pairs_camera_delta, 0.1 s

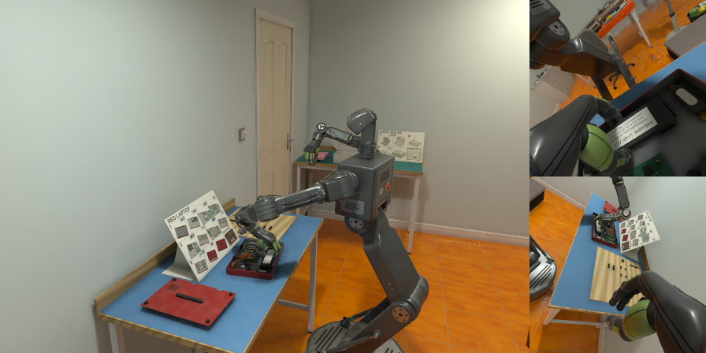R 288 -79 2221, 0 96 29, -68 21 -70, 14, tips 15 32 124, 24 62 126, 7 62 125, -10 40 66, -22 39 60. L 20 370 1715, 12 95 28, -97 4 25, 41, tips 15 -19 124, 24 -75 125, 6 -75 125, -10 -43 56, -22 -42 50. Base. Camera 877, 0 -96 -29

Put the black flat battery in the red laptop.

R: position x=+0 y=+0 z=+0 grip=+1 thumb thumb_x=+0 thumb_y=+1 thumb_z=+0 index index_x=+0 index_y=-1 index_z=+0 middle middle_x=+0 middle_y=+0 middle_z=+1 ring ring_x=+0 ring_y=+0 ring_z=-1 little little_x=+0 little_y=+0 little_z=-1 | L: position x=-2 y=+0 z=+1 rotation rx=+0.1 ry=-0.1 rz=+0.4 grip=-15 thumb thumb_x=+5 thumb_y=-50 thumb_z=-24 index index_x=-3 index_y=+28 index_z=-9 middle middle_x=-1 middle_y=+26 middle_z=-10 ring ring_x=+0 ring_y=+1 ring_z=+1 little little_x=+1 little_y=+0 little_z=+0 | base forward=+0 left=+0 turn_left=+0.0
